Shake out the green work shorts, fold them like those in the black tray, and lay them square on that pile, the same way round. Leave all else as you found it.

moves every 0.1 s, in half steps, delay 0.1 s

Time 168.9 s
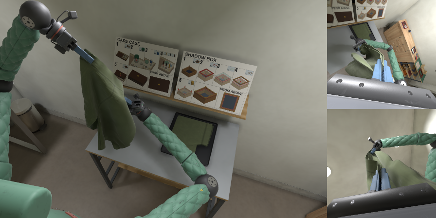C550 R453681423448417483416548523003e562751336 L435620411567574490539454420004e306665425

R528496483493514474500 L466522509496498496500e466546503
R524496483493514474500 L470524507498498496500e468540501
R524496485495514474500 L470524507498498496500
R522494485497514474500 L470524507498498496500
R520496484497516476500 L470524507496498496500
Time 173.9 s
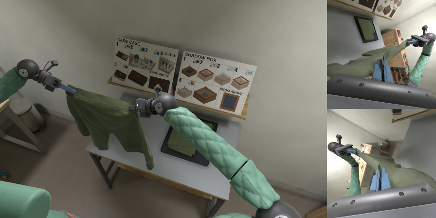C550 R467678404427555541568566532003e583656280 L397679427583555488534434434004e251714399

hold
hold
hold
hold
hold
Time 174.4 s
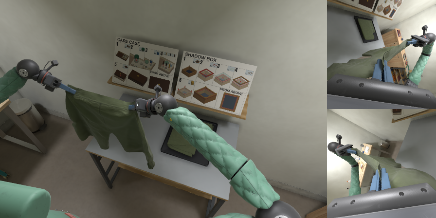C550 R467678404427555541568566532003e583656280 L397679427583555488534434434004e251714399

hold
hold
hold
hold
hold
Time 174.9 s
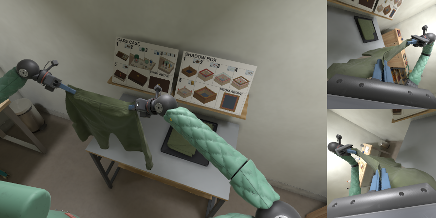C550 R467678404427555541568566532003e583656280 L397679427583555488534434434004e251714399

hold
hold
hold
hold
hold
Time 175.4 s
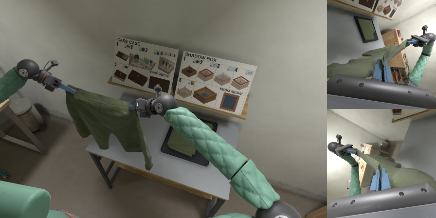C550 R467678404427555541568566532003e583656280 L397679427583555488534434434004e251714399

hold
hold
hold
hold
hold
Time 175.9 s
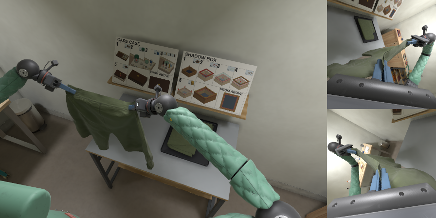C550 R467678404427555541568566532003e583656280 L397679427583555488534434434004e251714399

hold
hold
hold
hold
hold
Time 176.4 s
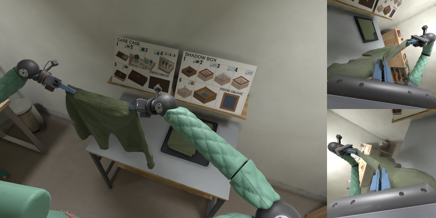C550 R467678404427555541568566532003e583656280 L397679427583555488534434434004e251714399

hold
hold
hold
hold
hold
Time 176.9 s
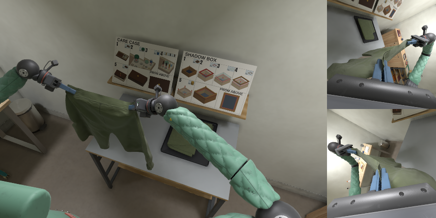C550 R467678404427555541568566532003e583656280 L397679427583555488534434434004e251714399

hold
hold
hold
hold
hold
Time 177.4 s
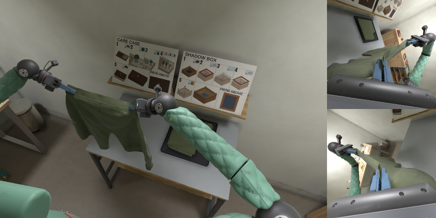C550 R467678404427555541568566532003e583656280 L397679427583555488534434434004e251714399

hold
hold
hold
hold
hold
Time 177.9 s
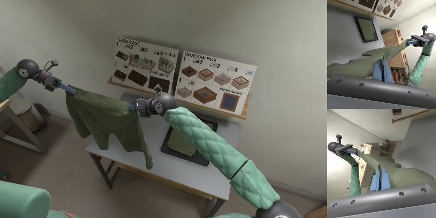C550 R467678404427555541568566532003e583656280 L397679427583555488534434434004e251714399

hold
hold
hold
hold
hold
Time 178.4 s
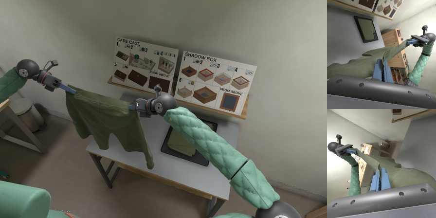C550 R467678404427555541568566532003e583656280 L397679427583555488534434434004e251714399

hold
hold
hold
hold
hold
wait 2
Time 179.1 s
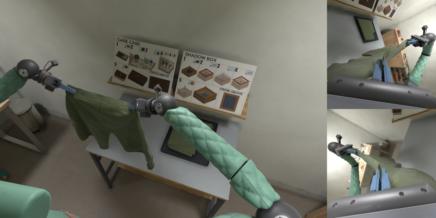C550 R467678404427555541568566532003e583656280 L397679427583555488534434434004e251714399

hold
hold
hold
hold
hold
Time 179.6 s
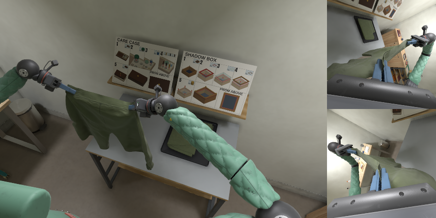C550 R467678404427555541568566532003e583656280 L397679427583555488534434434004e251714399

hold
hold
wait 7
R500428486 L494428490e521476523
R498358480e480452498 L490356484e543446541
R504302492e468430509 L496300494e574420564
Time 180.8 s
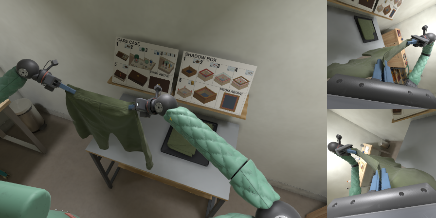C550 R467670403427555541568566532003e581651279 L397671427583555487534433434004e254709403

R510286512e459424531 L504286514e598406574
R508338512 L504336514e579426556
R497500478 L492498480e492506496
R485642442 L477642443
R476700419e545588459 L468698421e384596405
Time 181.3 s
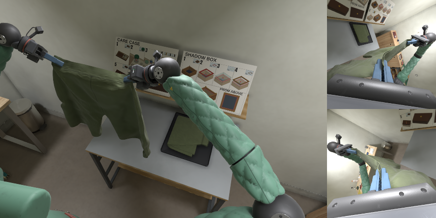C550 R466650400427555541568566532003e579646278 L396651424583555488535434434004e259702406

R472706411e539582459 L466704413e381576389
R476682417e529568469 L470682421e399550392
R495562468e510524498 L489560472e471520469
R517410532e485466532 L511406536e558484565
R532314577e467428553 L526312579e615450619
